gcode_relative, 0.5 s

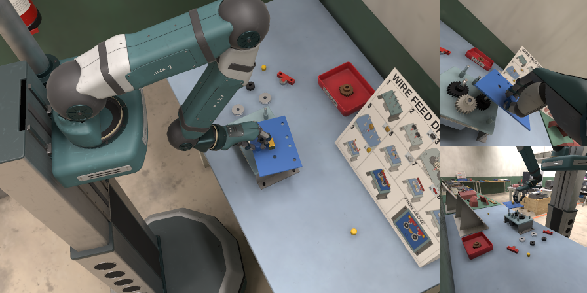R 396 26 1020, 32 1 -95, 95 3 32, 9, tips 16 34 124, 24 57 125, 6 59 126. Base. Camera 315 -617 2138, -1 51 -86, 98 -18 -12

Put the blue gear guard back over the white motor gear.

G91 G1 X-12.4 Y51.0 Z-13.1 A-0.1 B-0.4 C8.9 S0.0
